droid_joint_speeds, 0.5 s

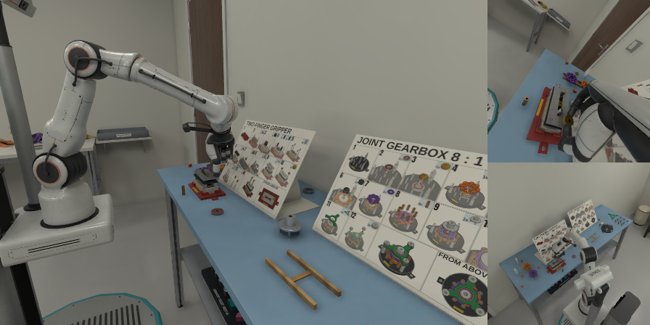R joints 27 18 98 13 91 -142, 557 -97 80, 2 3 -100, 27 96 3, 9, tips 24 44 154, 25 83 156, 9 64 89, -14 61 80, -31 60 72. Torso joints 417. Base. Camera 232 -1001 387, 43 86 -26, 89 -45 -1

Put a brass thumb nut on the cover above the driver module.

[0.00, 0.01, 0.01, 0.02, -0.03, -0.01, 1.00, 0.000, 0.000, 0.000, 0.000, 0.000, 0.000, 0.000, 0.000, 0.000, 0.000, 0.000, 0.000, 0.000, 0.000, 0.000, 0.000, 0.000, 0.000, 0.000]
